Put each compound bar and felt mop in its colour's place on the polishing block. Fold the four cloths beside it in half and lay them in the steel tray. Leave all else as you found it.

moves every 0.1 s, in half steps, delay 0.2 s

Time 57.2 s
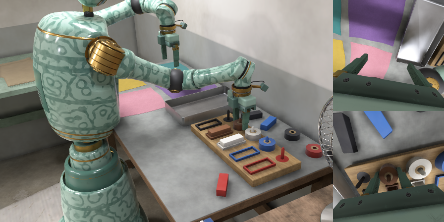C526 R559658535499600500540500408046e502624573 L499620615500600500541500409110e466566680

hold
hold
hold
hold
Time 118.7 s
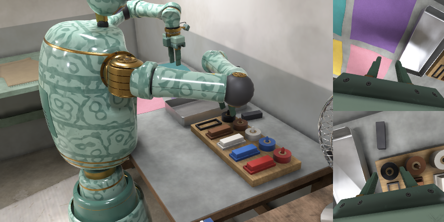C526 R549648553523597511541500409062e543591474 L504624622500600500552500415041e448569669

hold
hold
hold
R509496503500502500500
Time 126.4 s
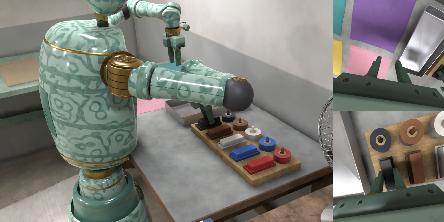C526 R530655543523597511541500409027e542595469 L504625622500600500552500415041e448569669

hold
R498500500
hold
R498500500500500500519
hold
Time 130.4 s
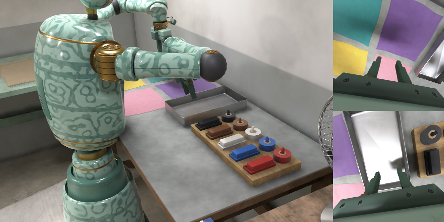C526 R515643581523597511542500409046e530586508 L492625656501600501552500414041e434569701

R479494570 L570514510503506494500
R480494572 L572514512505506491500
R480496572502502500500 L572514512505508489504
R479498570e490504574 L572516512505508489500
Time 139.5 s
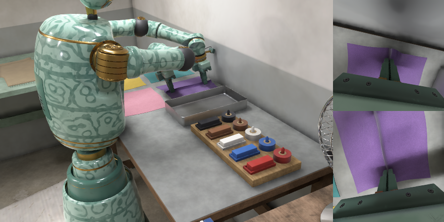C526 R496665643524597511540500408002e511601570 L539667659516598507540500408002e464593679

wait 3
R500498500 L500498500
R500490500 L500490500
R498478500 L498476500
R496464499 L496464499
R496456499 L496458499
R498456498 L498454498
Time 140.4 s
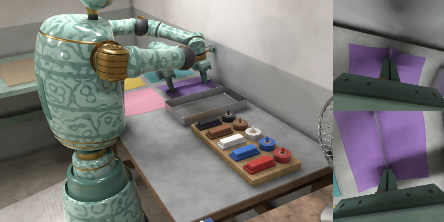C526 R496661643524597511540501408002e511598570 L539663659516598507540500408002e464591680

R498456498 L498454498
R498454498 L498454498
R496454499 L495456497
R496454499e502476502 L496456499
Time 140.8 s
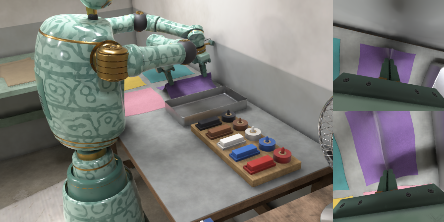C526 R496652642524597511540500408002e512592570 L539653659516598507540500409002e463585682

R496454499 L494454499
R494456497 L492456497
R491456495 L489456495
R487456494 L489458493e493482505
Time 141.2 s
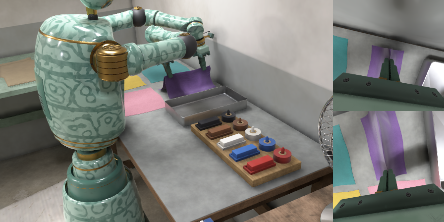C526 R495643642524597511540500409002e513586570 L538644659516598507540500409002e462580683

R487458496 L489458493e493484505
R487462496 L487462494
R491472495 L489472495
R494482497 L494482497
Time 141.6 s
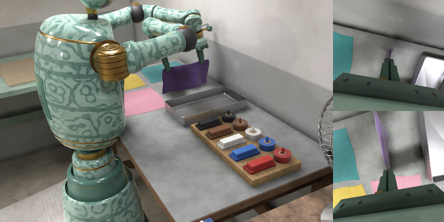C526 R492634641524597511540500408002e513580570 L536636658516598507540500409002e460576684

R498492498 L498492498
hold
hold
hold
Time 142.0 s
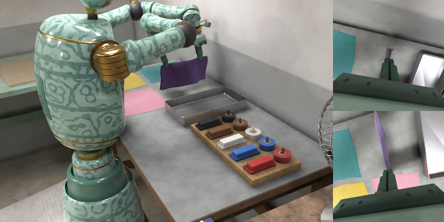C526 R492632641524597510540500408002e513578570 L535634658516598507540500409002e460574684

hold
hold
R498500498
hold
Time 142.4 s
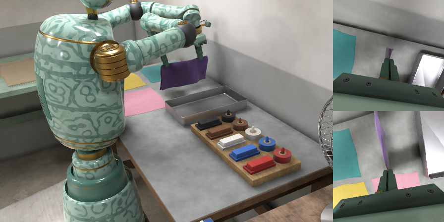C526 R492632641524597510540500408002e513578570 L535634658516598507540500409002e460574684

hold
hold
hold
hold
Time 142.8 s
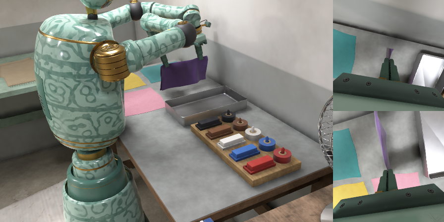C526 R492632641524597511540500408002e513578570 L535634658516598507540500409002e460574684

R495494497 L494492497
R491486495 L489486495
R485476492 L485476494
R479468491 L479470491
R476464489 L476466489
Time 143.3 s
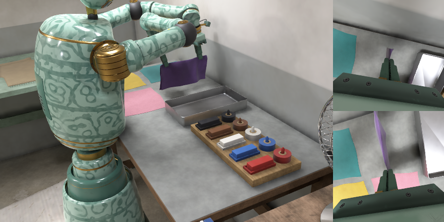C526 R491630640524597511540500409002e513576570 L534632657516598507540500409002e459573685

R476466489 L476466489
R483474492e496484501 L482472490
R487482496 L489480493
hold
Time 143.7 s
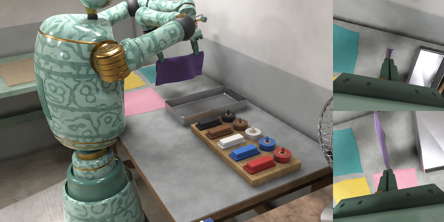C526 R486623638524596511540500408002e512570570 L529625655516598507540500409002e456569687

R498496498
L498498500
hold
hold
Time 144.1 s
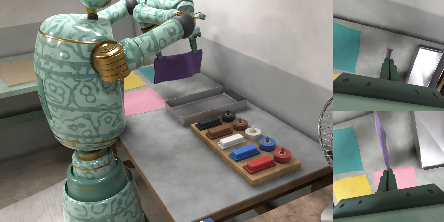C526 R485622637524597510540500408002e511569570 L528624655516598507541500409002e456568687

B500497500
B500487500
B500473500
R501498494 B500459500
B500448499
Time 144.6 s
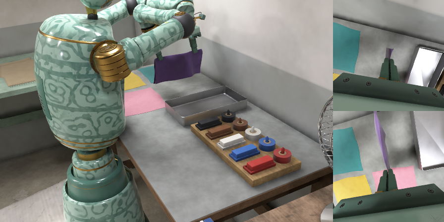C526 R487622634524597510540499408002e513569565 L530624651516598506541499409002e457568682

B500442499
B500440500
B500443500
B500451500
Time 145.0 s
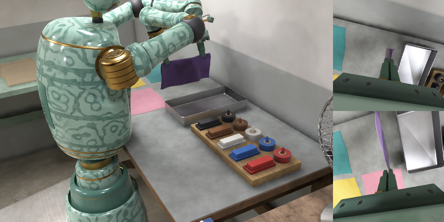C526 R496622615524597510540500408002e523569544 L539624632516598507540500408002e467568661

B500462500
B500476500
hold
hold
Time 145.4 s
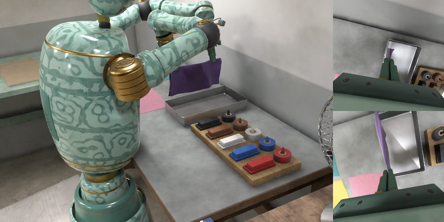C526 R503622597524597511540500408002e530569529 L546623614516598507540500409002e474568646

hold
hold
hold
hold
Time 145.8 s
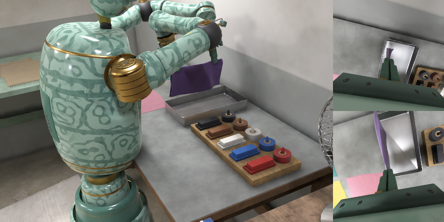C526 R503622597524597510540500408002e529569529 L546624614516598506540499409002e474568646

hold
hold
hold
hold
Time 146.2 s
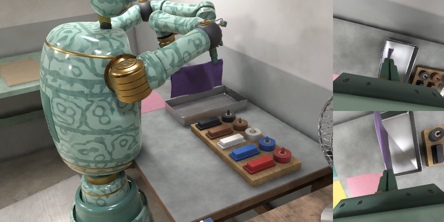C526 R504622596524597510540500408002e529569529 L547624614516598507540500408002e474568646

hold
hold
hold
hold
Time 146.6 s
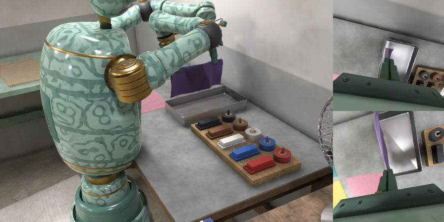C526 R504622596524597510540500408002e529569529 L547624613516598507540500408002e474568646

hold
hold
hold
hold
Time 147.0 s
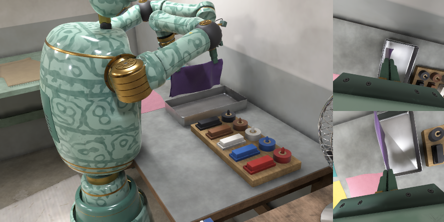C526 R504622596524597510540500408002e529569529 L547624613516598507540500408002e474568646

hold
hold
hold
hold
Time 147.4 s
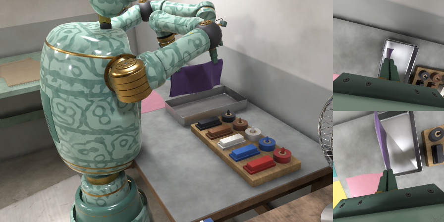C526 R504622596524597510540500408002e529569529 L547624613516598507540500408002e474568646

hold
hold
hold
hold
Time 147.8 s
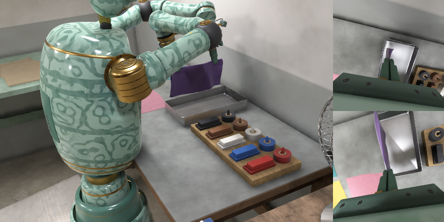C526 R504622596524597510540500408002e529569529 L547624613516598507540500408002e474568646

hold
hold
hold
hold
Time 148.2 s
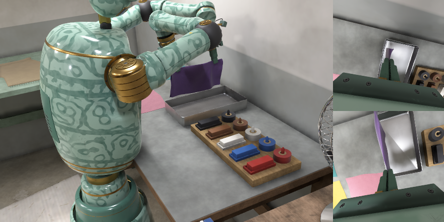C526 R504622596524597510540500408002e529569529 L547624613516598507540500408002e474568646

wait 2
R498506500 L500504500
R498514500 L500512500
R500526498 L498526500
R500534498 L498536498
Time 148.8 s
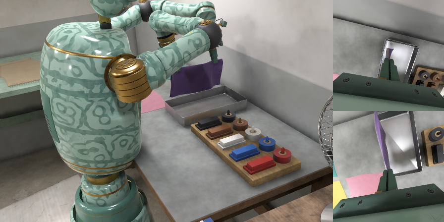C526 R504624597524597510540500408002e529570529 L547625614516598507540500408002e474569646

R500542500 L498544498
R498544498 L500544498
R501542492 L501542496502500500500
R504538487502498502500 L505538489504500501500
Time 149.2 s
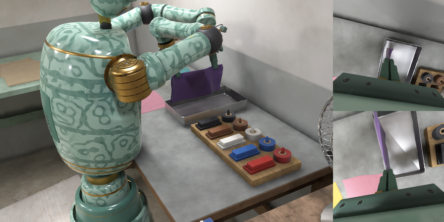C526 R504632596524597510540500408002e530576529 L547633613516599507540500408002e475573646

R507530479505498503500e521534477 L509530479504500501500
R510522472507500503500 L512522472504500501500
R512518470506500501500 L512518472507500503500
R512518470506500501500 L512516472507500503500
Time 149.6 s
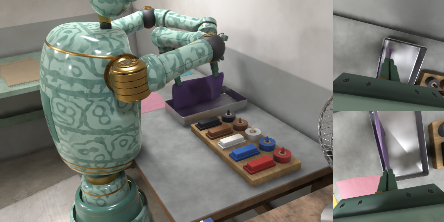C526 R505638593522597513541502409002e534582525 L548640611515598509540502408002e478576643

R510520472507500503500 L512518472507500503500
R510520472507502505500 L510520472508500503500
R510522474507500505500 L510520474508500503500
R510522474508500503500 L511520476508500503500
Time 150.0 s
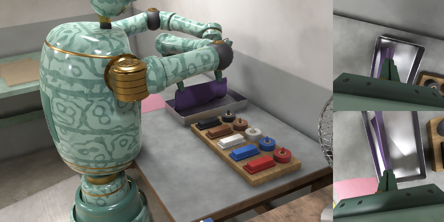C526 R508643587520596518540509409002e539586518 L551644604512598514540508409002e484577637

R510522474508500503500 L511522476508500503500
R510520474508500503500 L510522474508500503500
R510522474509500505500 L510522474508500503500
R509524475509500505500 L511522476509500505500
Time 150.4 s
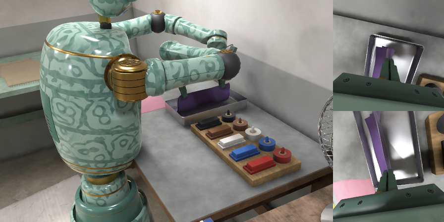C526 R510647582518596523540514410002e542591509 L553648600510598520540514409002e489579629

R509526477508500503500 L509524479511500505500
R509526477508500503500e506540457 L509524479510500503500
R507526479509500505500 L509524479510500503500
R507526479509500505500 L509526480508500503500
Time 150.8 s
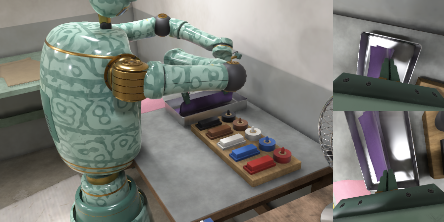C526 R512652578516594529540521411002e545599500 L555653595507596526540521411002e494581620

R505524481509500505500 L508524483508500503500
R506524483508500503500 L506524485508500503500
R504522485507500503500 L506522485508500503500
R504520485507500503500 L506520487507500503500
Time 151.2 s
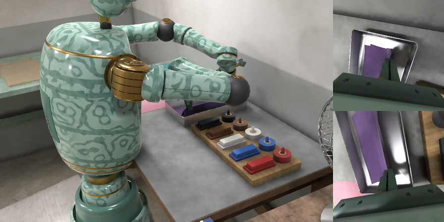C526 R514658573513593536539529412002e545606491 L557659590505594533539529412002e497585612

R503514490 L503514492504500501500
R499510494502500502500 L501508496
L502504500502502500500
hold
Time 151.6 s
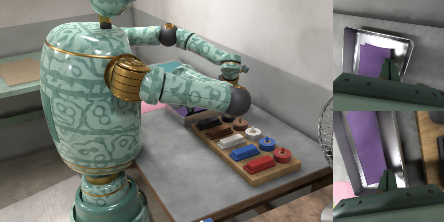C526 R515661571511592539538532413002e544609486 L558662588503593536539532413002e498587607

hold
hold
R498498500500500500518 L498498500500500500518
hold
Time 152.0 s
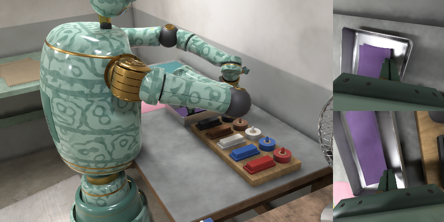C526 R515661571511591539538532413002e544609486 L558663588503593536538533413002e498588606

hold
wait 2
L500498500
hold
R500496498 L500494498
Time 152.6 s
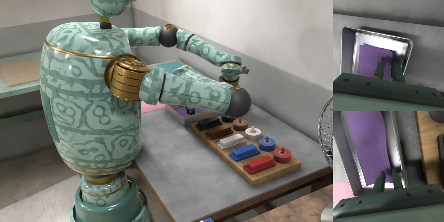C526 R515661571511591539538532413020e544609486 L558663588503593536538533413020e498588606

R501490496 L499490496
R503480493 L501480494
R503472492 L503472490
R503466490 L504464487
R503462490 L504462487
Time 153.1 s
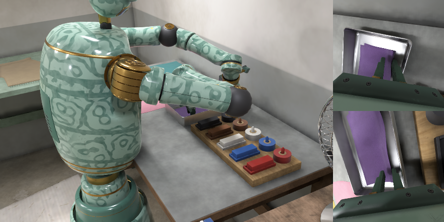C526 R515658570511591539538532413020e545607485 L558659587503593536538533413020e498585606

R503460492 L503460492498500498500
R501460494496500499507 L501460496495500497507
R498458502489500495500 L498458502489498495500e489482536
R495458511483500492506 L495458509483500492506
